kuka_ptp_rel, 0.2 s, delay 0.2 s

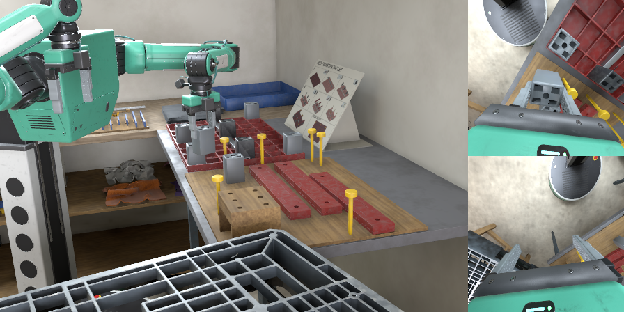R joints 124 85 -86 133 -61 114 -125, 327 -387 337, 0 0 -100, 0 100 0, 110. L joints 85 34 -85 121 88 -94 51, 454 87 144, -1 0 -100, 59 81 0, 56. Torso joints 644. Base. Camera 1043 -1464 576, -29 91 -29, 96 29 -4

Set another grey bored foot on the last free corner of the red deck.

R: PTP_REL {A1 -0.10, A2 0.08, A3 0.01, A4 0.05, A5 -0.09, A6 -0.05, A7 -0.07}
L: PTP_REL {A1 1.25, A2 6.41, A3 1.81, A4 2.78, A5 2.59, A6 -1.31, A7 -4.96}
L: GRIP(45.6)
